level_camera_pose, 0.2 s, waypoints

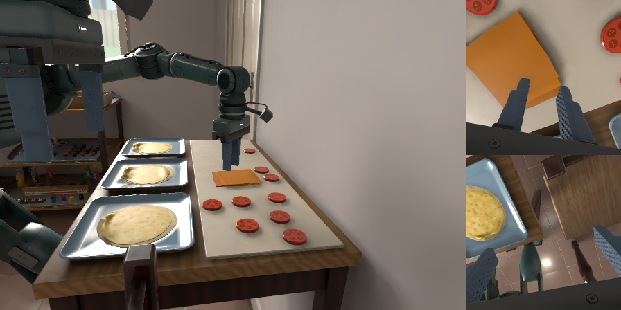R -176 78 302, -1 100 0, 4 0 -100, 110. L 4 243 677, 1 100 3, -49 3 -87, 32. Base. Camera 310, 1 31 95, 100 -3 0
R456519325499600500504500400110 L501561419501600503451503413032 B500500500

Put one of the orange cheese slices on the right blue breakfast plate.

L501561419501600503452503413032
